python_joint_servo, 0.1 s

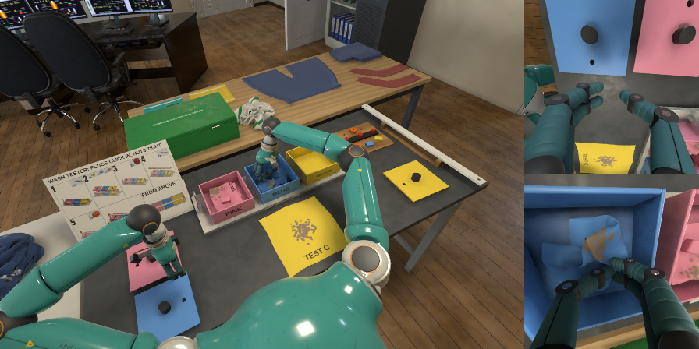R joints 120 64 -77 74 109 -87 -53, 621 -193 70, -1 23 -97, 0 97 23, 0, tips 0 -4 142, 12 5 144, -12 6 145. L joints 139 88 -81 132 -61 92 75, 368 204 131, -1 0 -100, 100 1 -1, 22, tips 0 20 145, 12 -19 146, -12 -19 147. Torso joints 336. Base. Camera -85 67 850, 66 -24 -71, -42 -90 -9
right.servo_j([2.096, 1.116, -1.344, 1.288, 1.910, -1.514, -0.924])
right.gripper.move(0.000)
right.move_thumb(0.000, -0.004, 0.142)
right.move_index(0.012, 0.005, 0.144)
right.move_middle(-0.012, 0.006, 0.145)
left.servo_j([2.434, 1.537, -1.411, 2.299, -1.066, 1.597, 1.306])
left.gripper.move(0.022)
left.move_thumb(0.000, 0.020, 0.145)
left.move_index(0.012, -0.019, 0.146)
left.move_middle(-0.012, -0.019, 0.147)
torso.move(0.336)
base.move(0.000, 0.000, 0.000)

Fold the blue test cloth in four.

right.servo_j([2.179, 1.107, -1.388, 1.262, 1.908, -1.577, -0.918])
right.move_thumb(0.000, 0.022, 0.123)
right.move_index(0.012, -0.018, 0.130)
right.move_middle(-0.012, -0.017, 0.131)
left.servo_j([2.432, 1.537, -1.413, 2.300, -1.068, 1.595, 1.305])
left.move_index(0.012, -0.020, 0.146)
torso.move(0.337)
